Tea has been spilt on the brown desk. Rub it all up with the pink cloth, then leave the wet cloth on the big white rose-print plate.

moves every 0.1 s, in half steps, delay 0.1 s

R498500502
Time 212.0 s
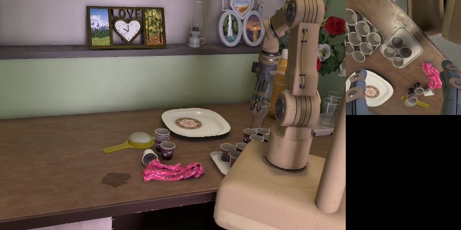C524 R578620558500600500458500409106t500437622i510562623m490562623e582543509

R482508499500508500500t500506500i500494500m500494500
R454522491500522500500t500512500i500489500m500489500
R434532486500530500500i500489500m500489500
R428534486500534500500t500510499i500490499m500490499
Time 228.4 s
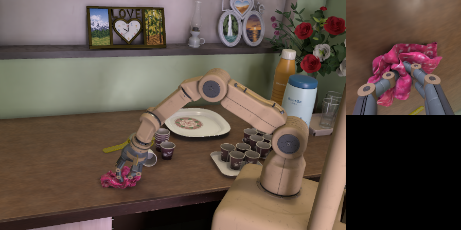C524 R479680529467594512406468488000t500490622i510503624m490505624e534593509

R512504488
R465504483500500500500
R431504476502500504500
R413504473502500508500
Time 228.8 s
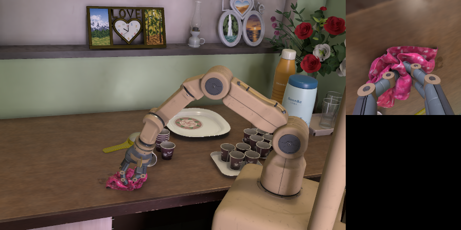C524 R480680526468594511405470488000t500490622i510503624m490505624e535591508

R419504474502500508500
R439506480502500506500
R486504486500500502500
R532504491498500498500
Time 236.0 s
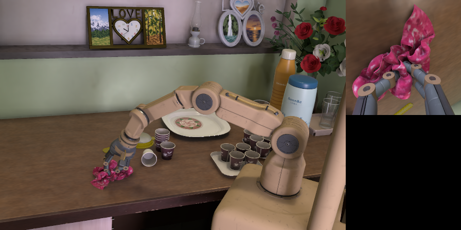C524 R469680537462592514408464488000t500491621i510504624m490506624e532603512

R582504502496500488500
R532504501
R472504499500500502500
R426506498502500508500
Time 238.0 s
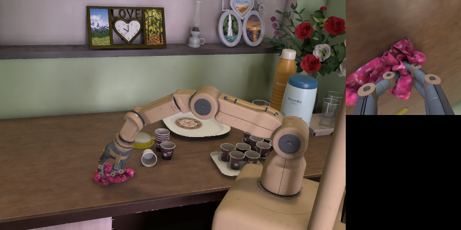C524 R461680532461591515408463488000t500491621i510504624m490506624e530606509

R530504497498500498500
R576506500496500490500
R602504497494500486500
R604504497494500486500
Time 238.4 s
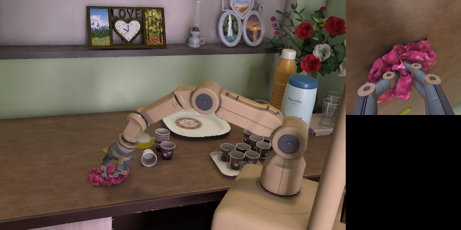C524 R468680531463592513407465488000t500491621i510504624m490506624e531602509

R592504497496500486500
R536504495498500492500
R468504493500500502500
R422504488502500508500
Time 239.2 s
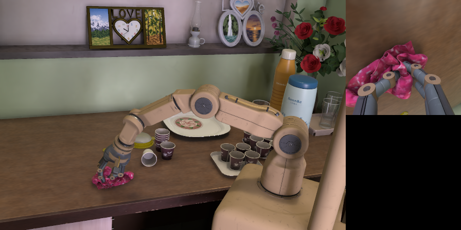C524 R463680527463592514407464488000t500491621i510504624m490506624e530604507

R530504495498500498500
R576504496496500490500
R600504495494500486500
R602504495494500486500
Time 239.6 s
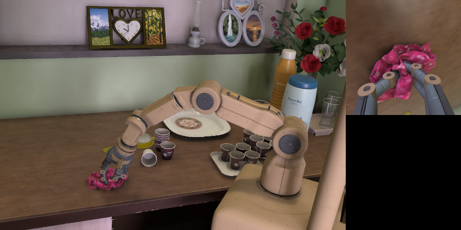C524 R466680525463592514407465488000t500491621i510504624m490506624e530600506

R592504497496500486500
R538504495498500492500
R472504491500500500500
R424504488502500508500
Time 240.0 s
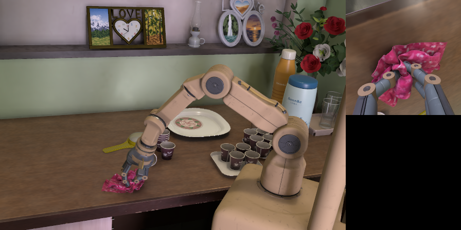C524 R481680524470595511405471489000t500491621i510504624m490506624e535589507

R400506487504500512500
R402506487504500512500
R414504489504500512500
R464504491500500506500
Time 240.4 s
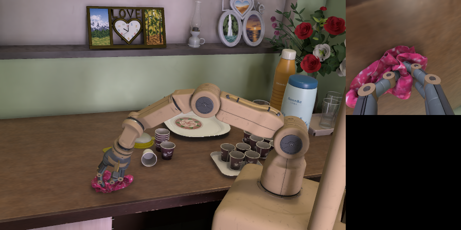C524 R462680521463592514407465488000t500491621i510504624m490506624e529602503

R528504493498500498500
R574504494496500490500
R600504493494500486500
R600504495494500486500
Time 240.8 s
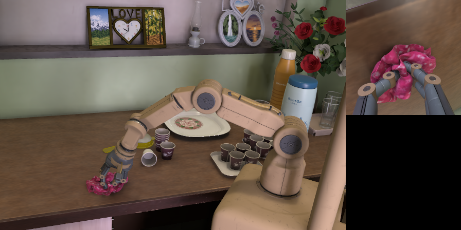C524 R469680519466593513406467488000t500491621i510504624m490506624e530599503

R588504495496500486500
R558504498
R524504499498502494500
hold
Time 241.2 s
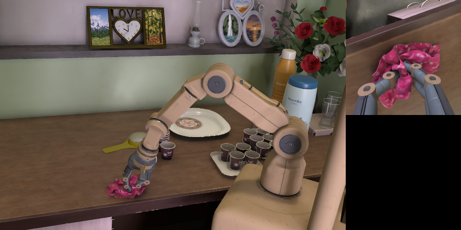C524 R484680518471595510405472489000t500491621i510504624m490506624e536588503

hold
R502472502
R506442504
R510422504
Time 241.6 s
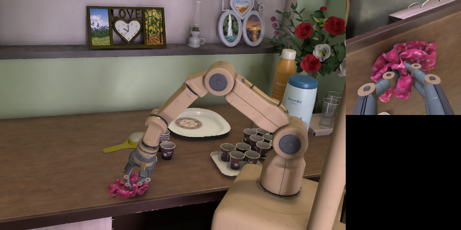C524 R485678518473596510404474490000t500491621i510504624m490506624e537586503

R514414506
R528418515
R545430523
R557452524502500500500
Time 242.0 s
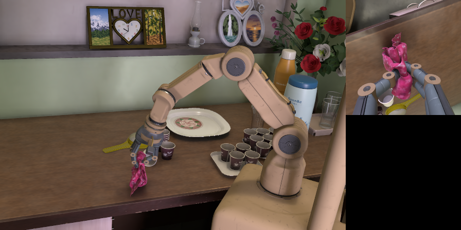C524 R490658520473596510404474490000t500491621i510504624m490506624e546575502

R555474524
R535490517
hold
hold
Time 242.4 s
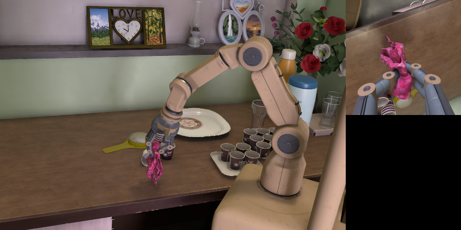C524 R499653524472595511404473489000t500491621i510504624m490506624e555568502

R500502502
hold
hold
hold
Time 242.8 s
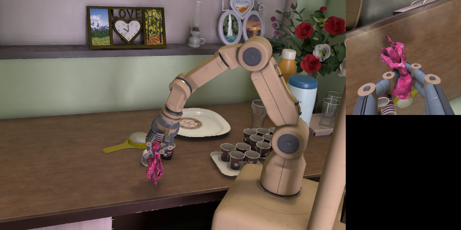C524 R499653524473596511404474489000t500491621i510504624m490506624e555568502

hold
hold
hold
hold
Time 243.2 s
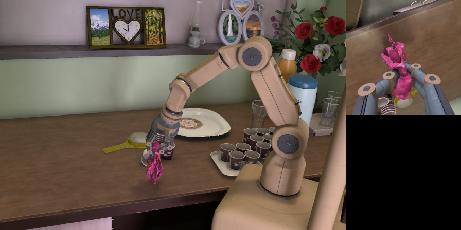C524 R499653524473596511404474489000t500491621i510504624m490506624e555568502

hold
hold
hold
hold
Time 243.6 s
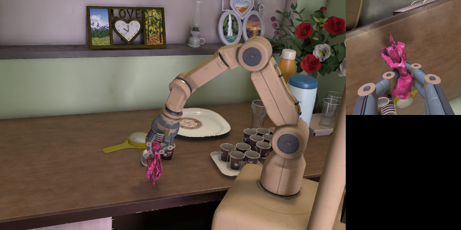C524 R499653524473596511404474489000t500491621i510504624m490506624e555568502

hold
hold
hold
hold
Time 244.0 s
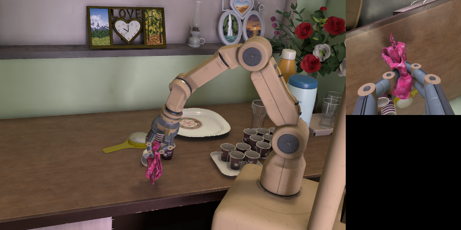C524 R499653524473596511404474489000t500491621i510504624m490506624e555568502

hold
R504470516502498500500
R511438532504498498500
R520426549506498498500
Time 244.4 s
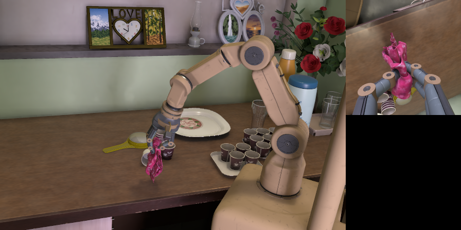C524 R500649526473595512404474488000t500491621i510504624m490506624e556568502

R524432565508498498500
R528450579514498496500
R533470591518498495500
R537488597520498495500
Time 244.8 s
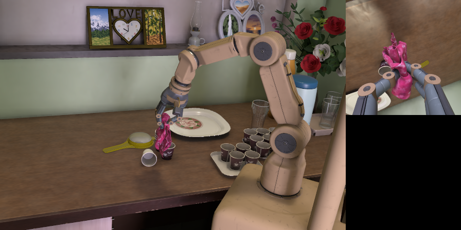C524 R505636541474595519404477485000t500491621i510504624m490506624e562565503

R539498601520498495500
R537502601518498495500
R537504601518498495500
R539506599518498495500
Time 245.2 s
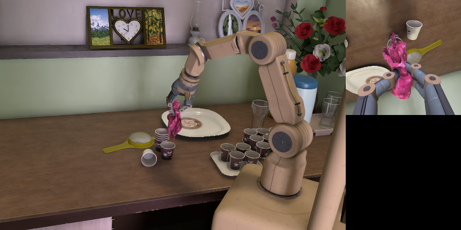C524 R513635562476592530404482480000t500491621i510504624m490506624e564566509

R539506599518496495500
R537504601518496495500
R537504601518498495500
R537506601518498495500
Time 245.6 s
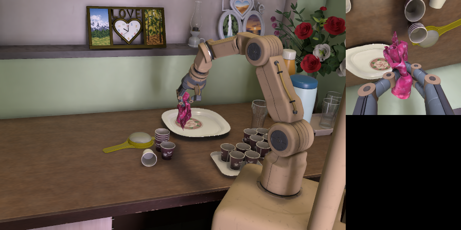C524 R522635584478589540404487476000t500491621i510504624m490506624e564570518

R537506599518498495500
R537504599518498495500
R537506599520498495500
R537514599522498495500
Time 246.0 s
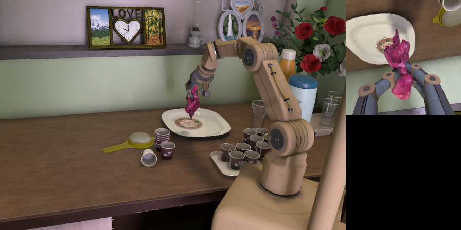C524 R529636602480585549404492473000t500491621i510504624m490506624e564577528

R535526595524496493500
R529548585518498495500
R522570571
R513590548504500500500
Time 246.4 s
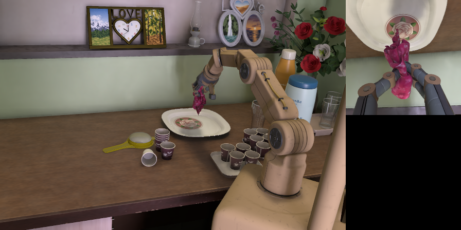C524 R537644624481578560404500471000t500491621i510504624m490506624e566591539

R505602526
R500600512
R498592506
R496572504
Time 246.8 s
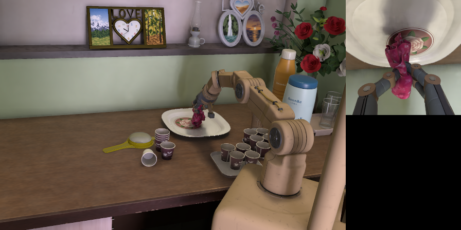C524 R539662629481577561404500471000t500491621i510504624m490506624e566608545

R498552502
R498528500
R500510500
hold
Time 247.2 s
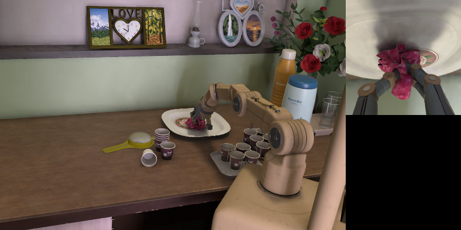C524 R538674630481577561404500471000t500491621i510504624m490506624e565619546

hold
hold
hold
R498500500
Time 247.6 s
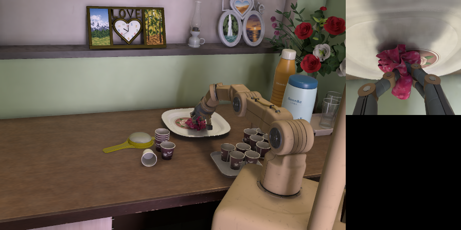C524 R539674630481577561404500471000t500491621i510504624m490506624e565619546

hold
R498500500
hold
hold
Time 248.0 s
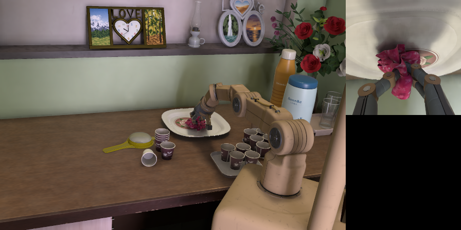C524 R538674630481577561404500471000t500491621i510504624m490506624e565620546

Rt500530479i500472482m500473483
Rt500518489i500486491m500486491
Rt500491500i500514499m500513499
Rt500471501i500531500m500532500
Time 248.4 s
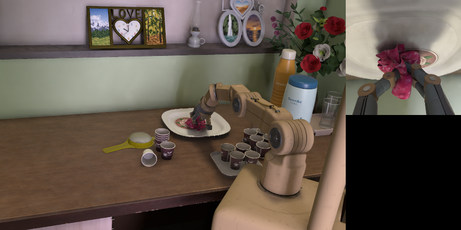C524 R538674630481577561404500471000t500491621i510504624m490506624e565620546

Rt500466501i500532500m500534500
Ri500529499m500527499
Rt500488499i500515498m500513498
Rt500497500i500507499m500504499
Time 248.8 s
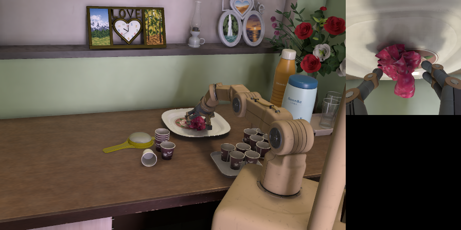C524 R538674630481577561404500471063t500460622i510536624m490538623e565620546

R500496500t500499500i500503500m500502500
R502478492t500494500i500508500m500507500
R505458482t500488500i500513500m500512500
R509442470496500498500t500485500i500517500m500516500
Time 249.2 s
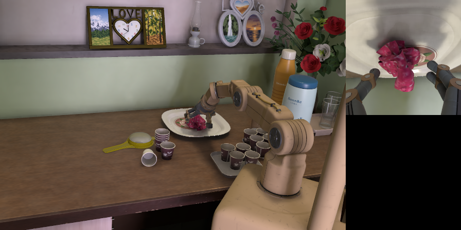C524 R538672629481577561404500471070t500457622i510541623m490542623e565615546

R511432462492500498500t500484500i500517500m500517500
R513428458488500496500
R513428458484500494500t500493500
R511436462484500494500
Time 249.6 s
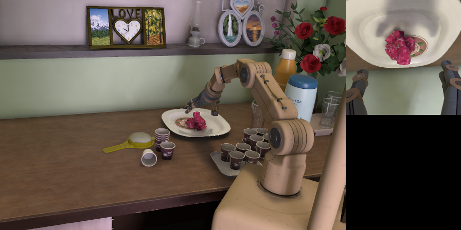C524 R541658622482580558404500471106t500439622i510562623m490561623e567595541

R509448466486500496500
R505468478
R502488492496500498500
hold
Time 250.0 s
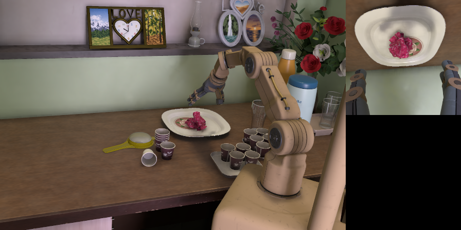C524 R543646614484585550404500471106t500436622i510563623m490563623e568586537

R500502502
hold
hold
hold
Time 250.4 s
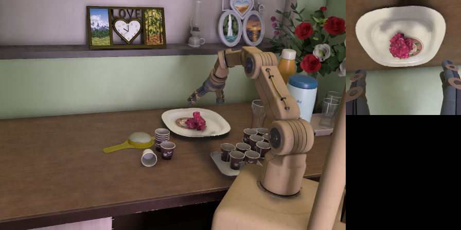C524 R543646614485585550404500471106t500436622i510563623m490563623e568586537

hold
hold
hold
hold
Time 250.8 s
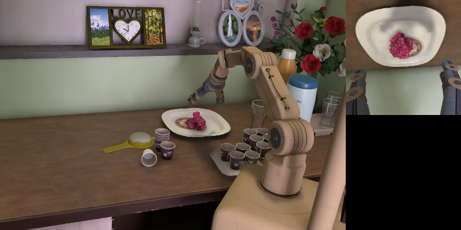C524 R543646614485586550404500471106t500436622i510563623m490563623e568586537

hold
hold
hold
hold
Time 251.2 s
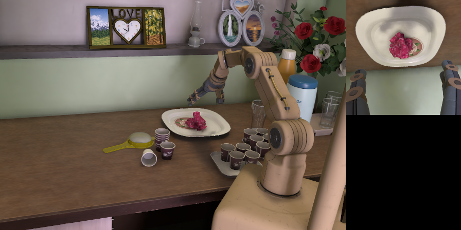C524 R543646614485586550404500471106t500436622i510563623m490563623e568586537

hold
hold
hold
hold
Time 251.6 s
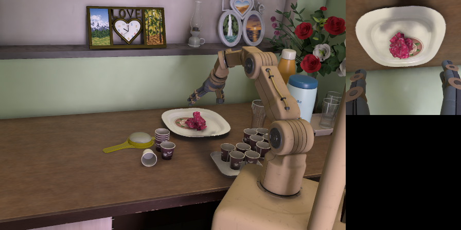C524 R543646614485586550404500471106t500436622i510563623m490563623e568586537

done
